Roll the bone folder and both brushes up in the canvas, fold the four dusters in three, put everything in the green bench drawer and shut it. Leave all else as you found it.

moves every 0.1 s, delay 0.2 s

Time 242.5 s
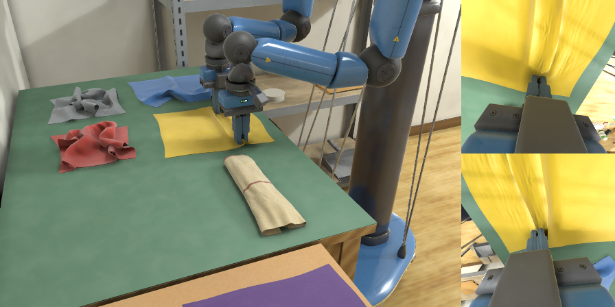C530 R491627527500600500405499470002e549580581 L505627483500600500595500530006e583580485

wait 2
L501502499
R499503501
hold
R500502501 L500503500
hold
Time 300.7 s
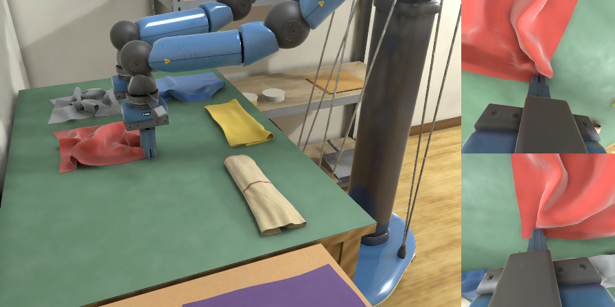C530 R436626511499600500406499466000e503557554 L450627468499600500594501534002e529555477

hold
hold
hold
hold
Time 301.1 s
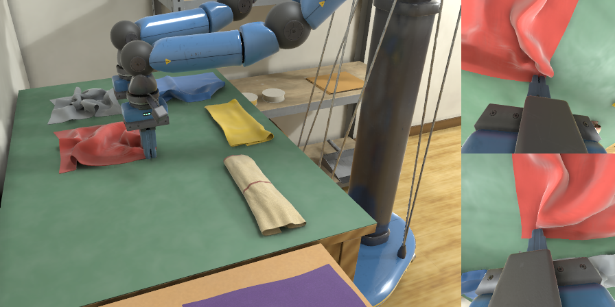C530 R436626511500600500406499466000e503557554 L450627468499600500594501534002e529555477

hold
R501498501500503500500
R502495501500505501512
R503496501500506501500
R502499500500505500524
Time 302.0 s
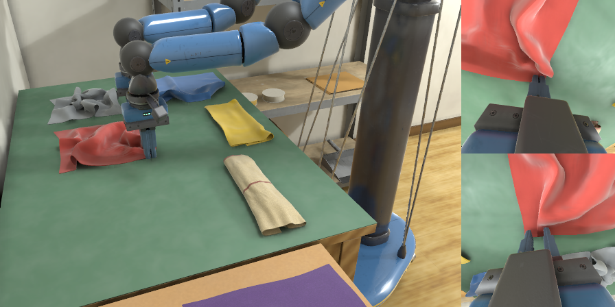C530 R437625512498600500403498476030e505559555 L450627468499600500594501534002e529555477

R501501500
R500503499
R499505499
R499505500
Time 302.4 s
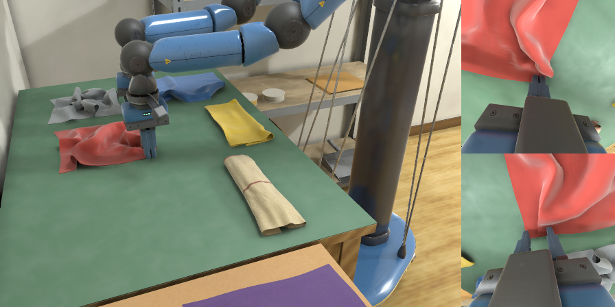C530 R438625512498600500402498481036e506560555 L450627468499600500594501534002e529555477

R500504500
R500502500
hold
hold
hold
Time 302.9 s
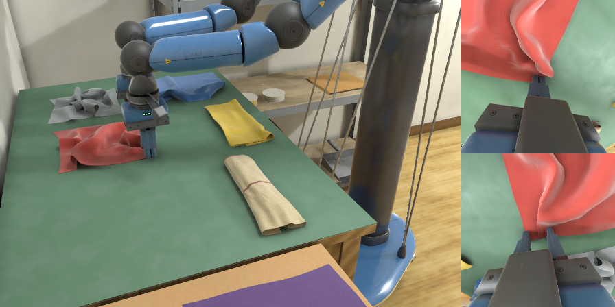C530 R438627512498600500402498481036e506559555 L450627468499600500594501534002e529555477

R500503500
hold
R500504500
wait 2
R500504500500500500495
R501503500
R501504500501500499490
R502504501501500498490
R503504501500500498497
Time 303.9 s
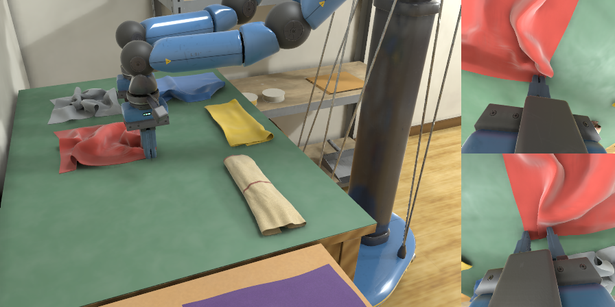C530 R438627512498600499402498481034e506560555 L450627468499600500594501534002e529555477

R504504501
R504504501501500498492
R504505501
R503505501501500498497
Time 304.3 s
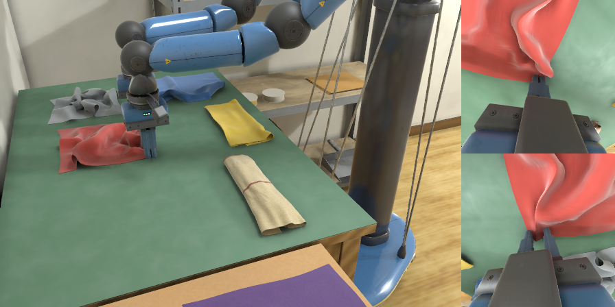C530 R438627512499600500402499481019e506560555 L450627468499600500594501534002e529555477

R504504501
R504505501500500498495
R504505501500500498500
R505505502501500498494
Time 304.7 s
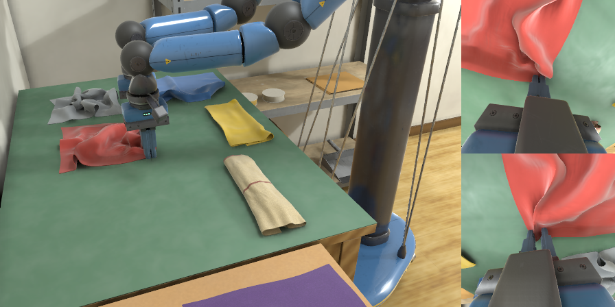C530 R439627512500600500402500481012e506560554 L450627468499600500594501534002e529555477

R506505502501500499494
R506505502500500500500
hold
hold
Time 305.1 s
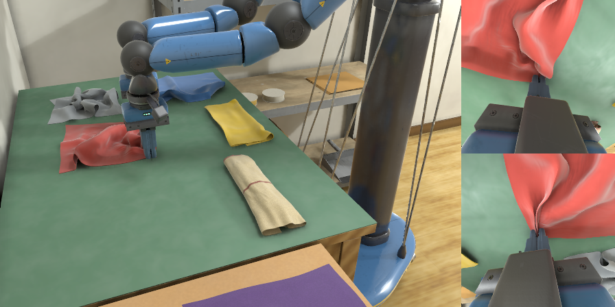C530 R440627512501600500402501481005e507560555 L450627468499600500594501534002e529555477

R502505501501500499490
hold
hold
hold
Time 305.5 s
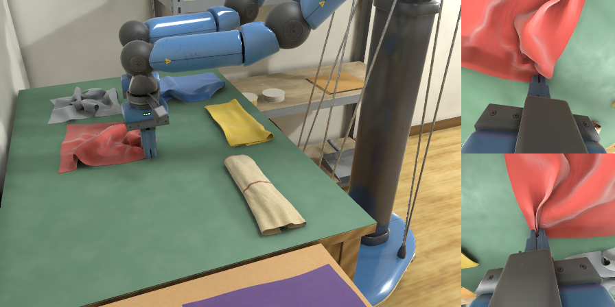C530 R441627512500600500402500481005e508561555 L450627468499600500594501534002e529555477

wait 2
R500500503499498500500 L505498498499501500500
R499494505499495501500 L510492496499502501500
R498488505499495502500 L511486496499501502500
R498484504499495503500 L511483496499501502500
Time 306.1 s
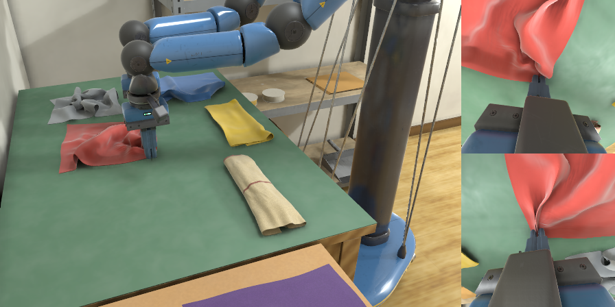C530 R441627512500600500402500481004e508562556 L451627468499600500594501534002e530556478

R498482504499495503500 L510482497499502502500
R498482504499495503500 L509482498499501502500
R498481503499496504500 L508481499498500503500
R499480503499497505500 L507480499498500505500
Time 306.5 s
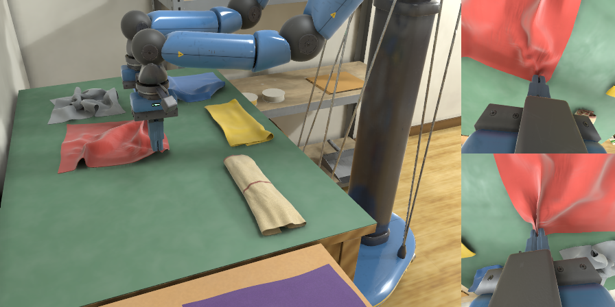C530 R440620515496600498404496473004e510564558 L456620466496600498595505531002e538562478

R501477503498498506500 L506476500498500507500
R502474503497499508500 L506474500497500508500
R504472504497499508500 L506472500497499507500
R505471504497499508500 L505471500497499507500
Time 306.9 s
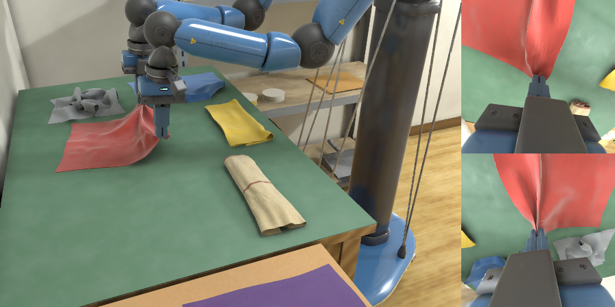C530 R440611516489599496406488468004e513567560 L459610466488599495594513531002e544567479

R505471504497499508500 L504471501497499508500
R505470504498499507500 L504471501497499508500
R504470503498499508500 L504471500497499508500
R505472502497499508500 L504471500497499508500
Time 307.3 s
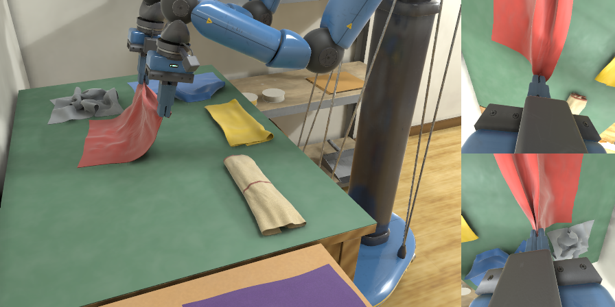C530 R442598518476597491409475468004e519570563 L461598466476597491591525532002e549570480

R505473502497500507500 L504473501498500507500
R503473502497500506500 L504474502498500506500
R502475502498500506500 L503475501498500506500
R502475502498500506500 L503475501497500506500
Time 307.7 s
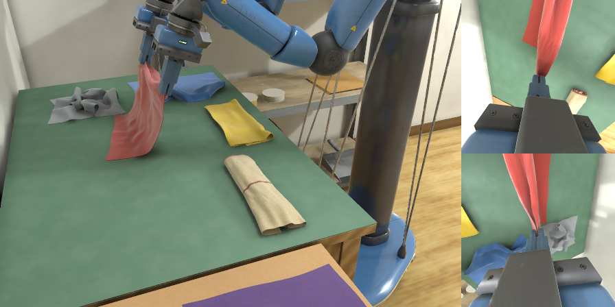C530 R444586519466593487413463468004e522572564 L463585466465593487587537531002e552571481

R503475502498500506500 L503475501497500506500
R503475502498500506500 L503475501498500506500
R503476501498500506500 L503475501498500506500
R503476501498500506500 L503476501498500506500
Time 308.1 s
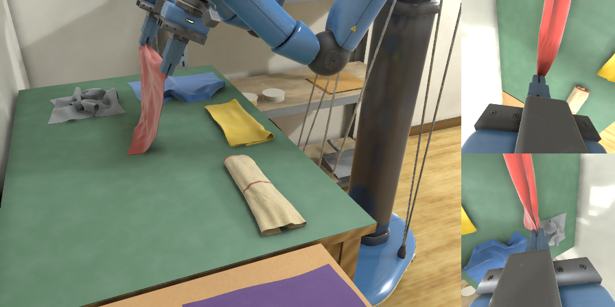C530 R445574520457589484416454469004e522572564 L464574467457589484584546530002e552572482

R502476501498500506500 L502476501498500506500
R502476501497500506500 L502476501498500506500
R502477501497500506500 L502477501497500506500
R501479501498500506500 L502479500497500505500
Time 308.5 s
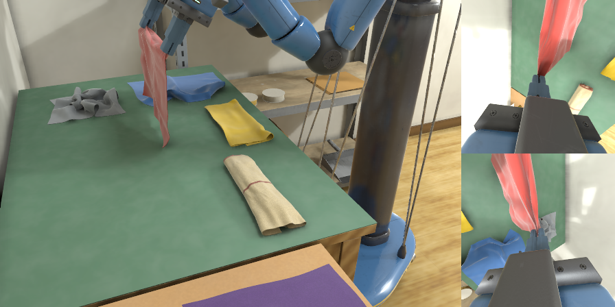C530 R446564520449584481421446471004e522571563 L466563467449584481579555528002e552571482

R501487500 L501487500499500503500
R500495500
hold
L500500500
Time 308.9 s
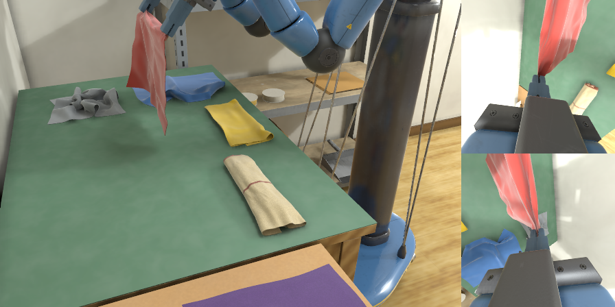C530 R447555520443580479425439473004e521571562 L466555467443579479575561526002e550570482

hold
hold
hold
R501500500
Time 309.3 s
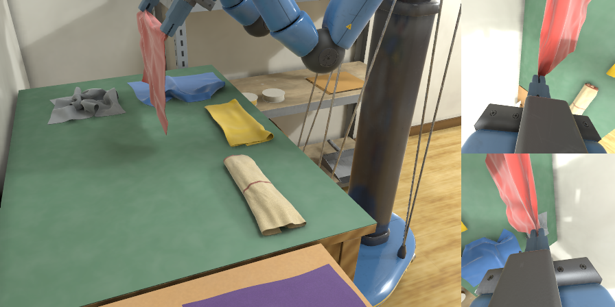C530 R447555520443580479425440473004e521571562 L466555467443579479575561527002e550570482

hold
R500500500500500501500
hold
hold
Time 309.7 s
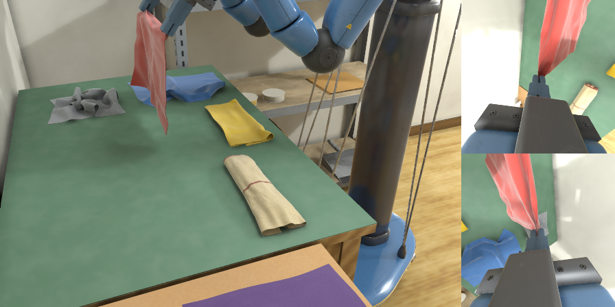C530 R447555520443580479425440473004e521571562 L466555467443579479575561527002e550570482

hold
hold
hold
hold
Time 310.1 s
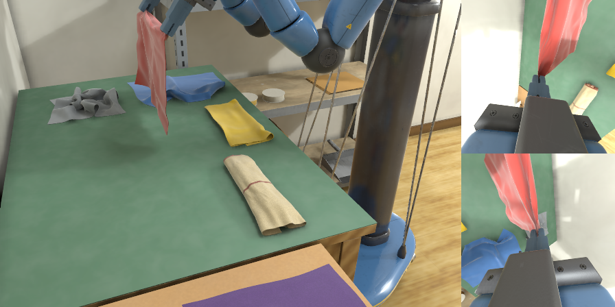C530 R447555520443579479426439473004e521571562 L466555467443579479575561527002e550570482

R490505496500500499500 L490499496
R480510492 L479499492
R475512490501500499500 L475499490
R475511489501500498500 L475500490500499501500
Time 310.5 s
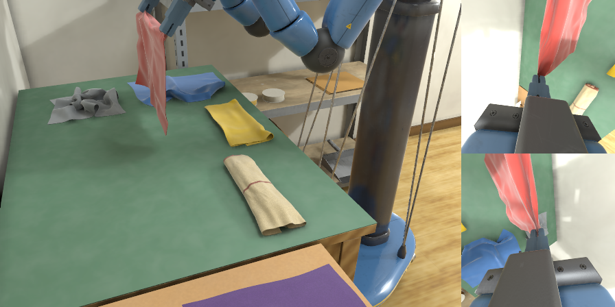C530 R446556520443579479426439473004e521570562 L466555467443579479575561527002e549570482

R477510490 L476499490
R479509491500500499500 L478498491499500501500
R479509492500500499500 L480498492
R479508492501501499500 L479499492500500501500
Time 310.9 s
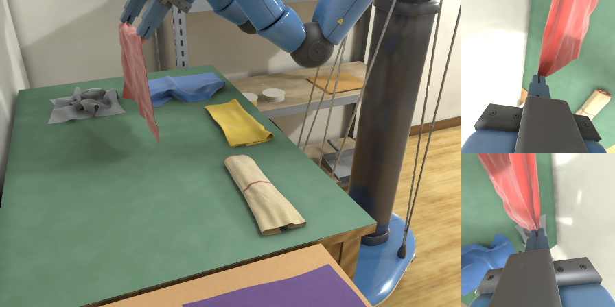C530 R434561515446582480423442472004e515567560 L453555463443579479574561527002e542566480

R479508492501500499500 L478500491
R477507491500500499500 L477500491500500500500
R476507491500500499500 L477500491500500499500
R476506492501500499500 L477500491
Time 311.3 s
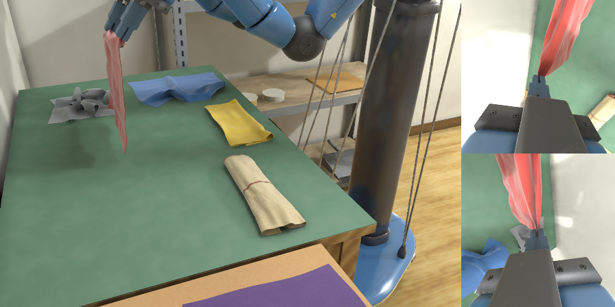C530 R425565512447583481422444472004e510564558 L444555459442579479574562527002e537562478

R477505492501500499500 L478501491500500499500
R479505493 L480501491
R483506494500500499500 L483501493
R488507496501500498500 L488502495501499500500
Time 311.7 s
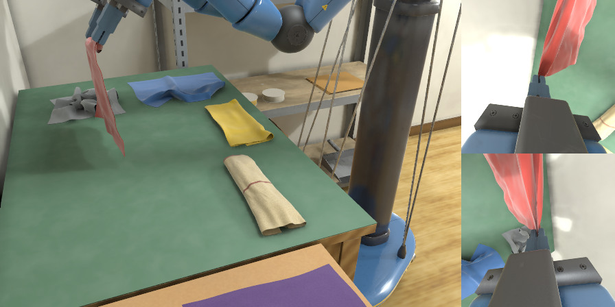C530 R415568508449584481421446471004e504558555 L435555456443580479575560527002e530556476

R494508499 L494503497501499499500
R499509501501500498500 L499505499500500498500
R503511502501500497500 L504508500500500497500
R505512503502501497500 L506512501501500497500
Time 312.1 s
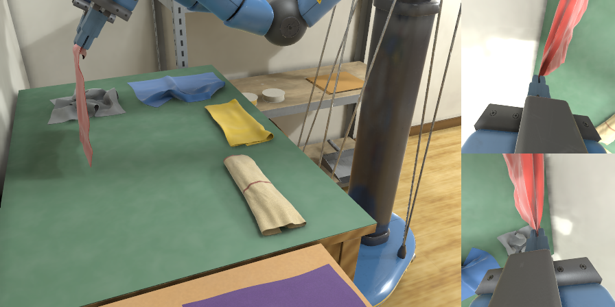C530 R408572505451585482420448471004e500554553 L428557453445581480576559528002e527552475

R507515504502501497500 L508514502501500497500
R508516504502500497500 L509515502501500497500
R511516505502500496500 L511515503501500496500
R514517506502500496500 L514516504501499496500
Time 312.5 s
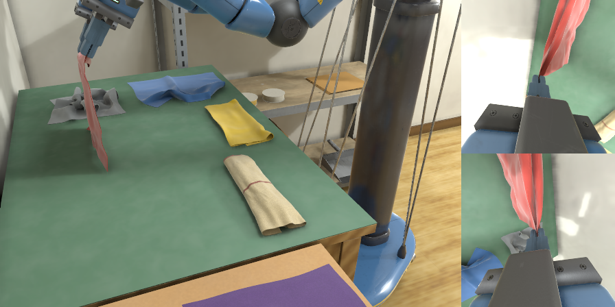C530 R410577506455588483417452470004e500555554 L429562454448584481579555528002e528553475

R516518507502500496500 L517517506501499496500
R518519508502500495500 L519518506501500496500
R519520509502500495500 L520518507501500496500
R519518508502500496500 L519518507501500496500
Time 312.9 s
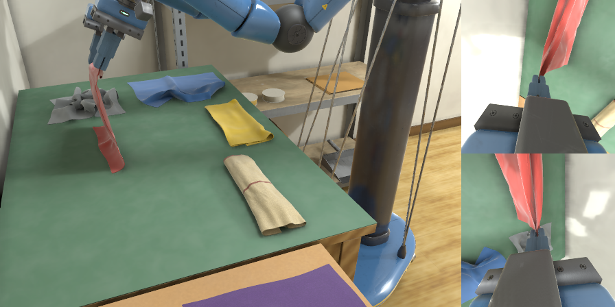C530 R415584508460591485415458469004e503558555 L435569456453587483581550530002e531557476

R513512506 L513511504501500497500
R505504503501501499500
hold
hold
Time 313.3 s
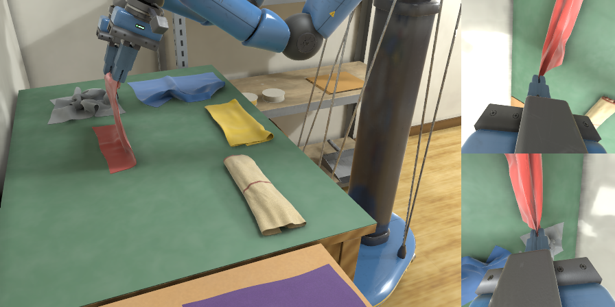C530 R422591510465593486413463468004e508562558 L441576458457589484584545530002e536561477

R500500501501500500500
hold
hold
hold
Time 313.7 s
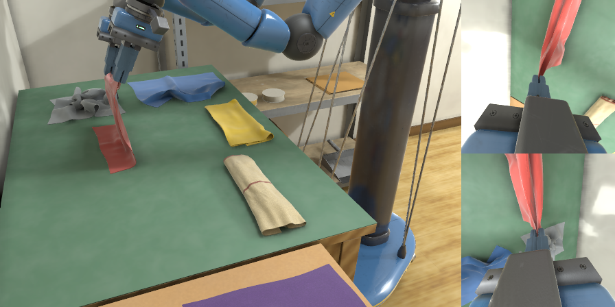C530 R422591510466593487412464468004e507562557 L441576458458589485584545531002e536561477

R509508505501500498500 L510507503500500498500
R518517508502500496500 L519516506501500497500
R521519509502500496500 L522519508501499496500
R521518509502500496500 L522519508501499496500
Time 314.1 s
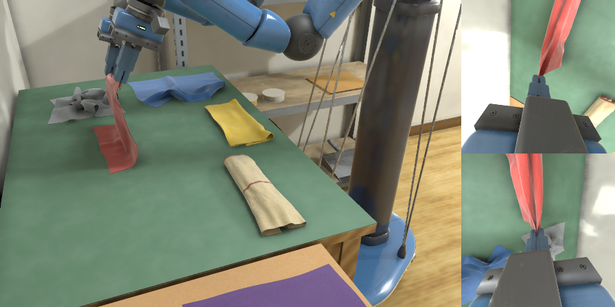C530 R423592511466593487412464468004e508563558 L442576458458590485584545531002e537562477

R519518508502500496500 L521518507501500496500
R517518507502501495500 L520518506502500495500
R517518508503501495500 L519519506502500495500
R518519508503500496500 L519519507501500495500
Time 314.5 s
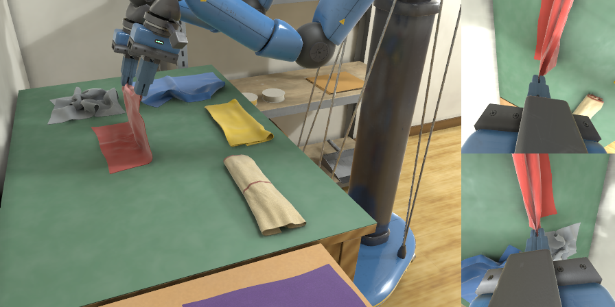C530 R432601514473596489410471467004e514567561 L452586462464592486587539532002e544567479

R518519508502500496500 L520519507501500495500
R518518508502500496500 L521518507502500495500
R517517508502500496500 L520518507502500495500
R516516507502500496500 L519518507501500495500
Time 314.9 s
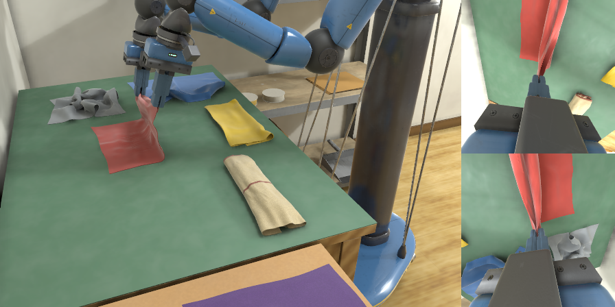C530 R439609517479597492408477467004e518570563 L459594465471595489589531533002e550570480

R516516506502500495500 L518518506501500496500
R515515506502500495500 L519518506502500495500
R513513505502500496500 L519518507502500495500
R511511505502500496500 L517517507501500495500
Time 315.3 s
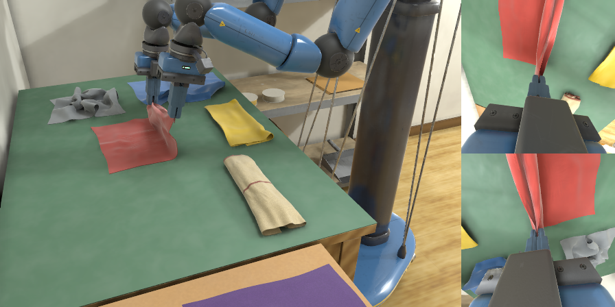C530 R446616519485599494407484466004e521572565 L467602467477597491591525533002e556573481

R509509504501500497500 L516516506501500496500
R507507503501500497500 L516516505502500496500
R505506502 L516517505502500496500
R504505502501500498500 L515516505501499496500
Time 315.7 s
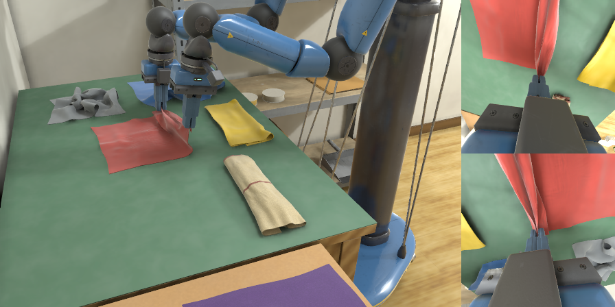C530 R451621521490599496407490466004e523573566 L474609470483598493592518533002e561575482

R505505502501500498500 L514515506501500497500
R504504502501500498500 L514515505501500497500
R504504502 L513514505501500496500
R504503502501500499500 L513513505501500496500
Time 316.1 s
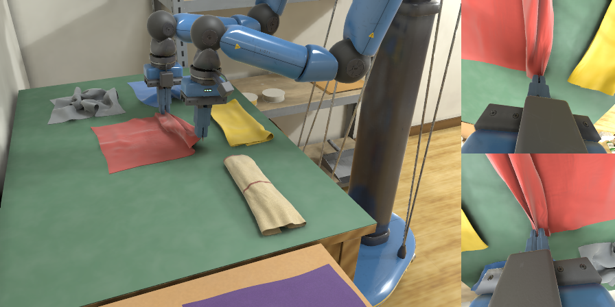C530 R453624522494600498406494466004e524573566 L481617473489599496593512534002e565577482

R505503502501500498500 L512511504501500497500
R506502502 L511510504502500497500
R506501503 L511509504501500496500
R505501502500500499500 L510507503501500497500
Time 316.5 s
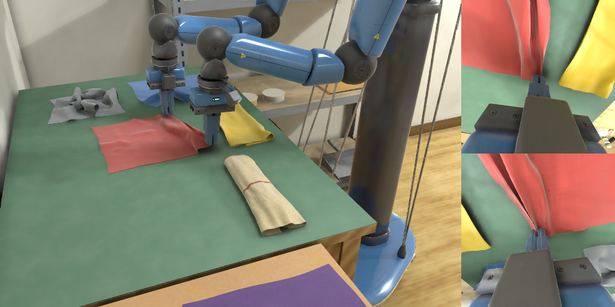C530 R455625523497600499406496466004e524573566 L487623475494600497594507534002e569578483

R503500501 L506504501
R501500501 L502502500500500499500
hold
hold
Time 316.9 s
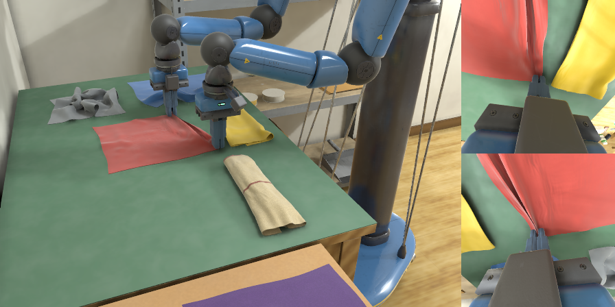C530 R458626523498600498406497466004e526574567 L490626476497600499594503534002e571578483

hold
R499500501 L501500499
R499501501 L501501499
R499502500
R499502500 L500501499
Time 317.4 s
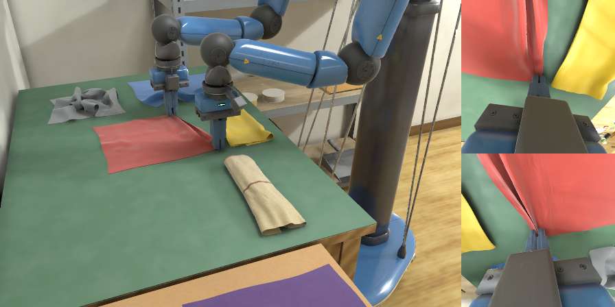C530 R458626523498600498406498466004e526574567 L490626476498600499594502534002e571578483

R499502501
R500502501501500500510 L500501499500500499511
R501502501501500500509 L503501500
R503502502500500500518 L504501501
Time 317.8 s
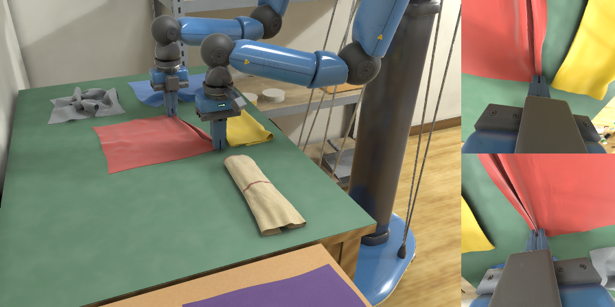C530 R458626523498600498406497466004e526574567 L491626476498600499594502534002e571578483

R505502503 L504501501
R505502503501500500523
R505502502
R506501502500500500527 L499499500
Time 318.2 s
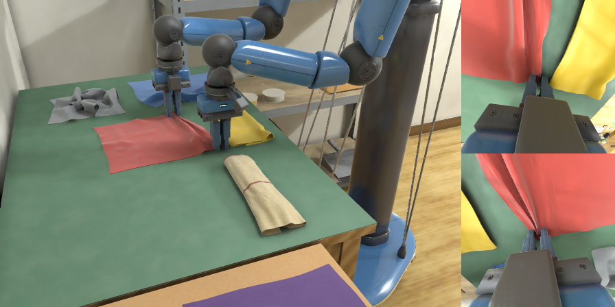C530 R459627524498600499406497466013e527574568 L492626476498600499594502534013e572578483

R505501502
R504501502500500499510 L500501500
R505501502
R505501502500500500509 L501501500500500500504
